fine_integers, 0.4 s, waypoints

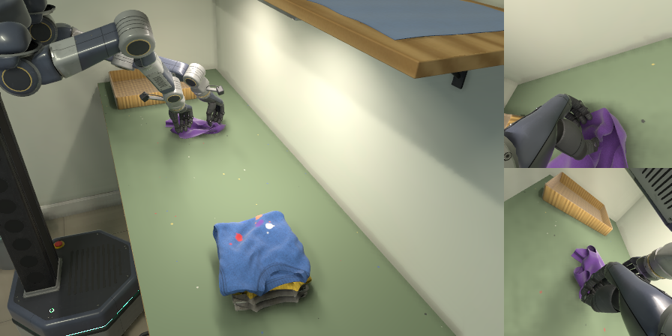R 490 43 828, 0 0 -100, 31 95 0, 0, tips 15 45 124, 21 54 125, 3 50 125, -13 51 122, -28 53 109. L 648 118 799, -11 -9 -99, -78 -61 14, 34, tips 15 -22 124, 21 -71 125, 4 -71 125, -12 -71 122, -27 -73 110. Base. Camera 336 -1324 1563, 26 79 -56, 95 -30 1
49007,4255,82832,-4896,-31005,9,0,1472,4541,12416,2132,5414,12494,340,4997,12541,-1256,5094,12173,-2796,5255,10875,64779,11815,79881,27110,-13149,-882,3431,1494,-2185,12446,2087,-7119,12536,413,-7112,12506,-1247,-7150,12170,-2712,-7331,10966,0,0,0

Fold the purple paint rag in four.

49009,4263,82826,-4926,-31000,7,0,1618,5504,12063,2045,4989,12363,425,4744,12374,-1256,5056,12177,-2791,5262,10875,64734,11843,79720,27581,-13377,-603,3452,1480,-2220,12455,2085,-7107,12486,416,-7104,12525,-1242,-7138,12165,-2708,-7349,10966,1,-14,-1
